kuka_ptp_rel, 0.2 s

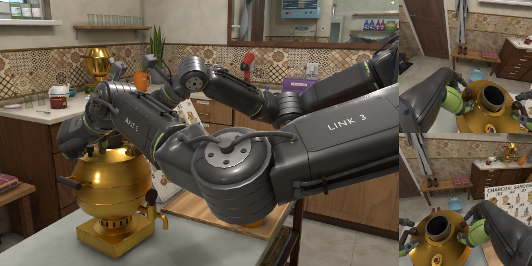R joints 58 10 -43 77 10 -81 90, 684 -64 1025, 37 41 -84, 75 -66 1, 21, tips 15 22 125, 15 72 125, 7 43 74, -10 40 65, -22 39 59. L joints 68 21 -58 64 49 -48 68, 718 63 1023, 19 -62 -76, -96 -27 -2, 24, tips 15 -20 124, 15 -74 125, 7 -44 74, -10 -40 65, -22 -39 59. Torso joints 461. Base. Camera 250 688 1279, 30 -91 -28, -95 -32 0

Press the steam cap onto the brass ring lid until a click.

R: PTP_REL {A1 0.53, A2 1.21, A3 1.16, A4 3.53, A5 0.97, A6 -3.48, A7 -0.69}
R: GRIP(21.0)
L: PTP_REL {A1 0.44, A2 1.20, A3 0.52, A4 1.46, A5 0.74, A6 -1.20, A7 -0.23}
L: GRIP(24.3)
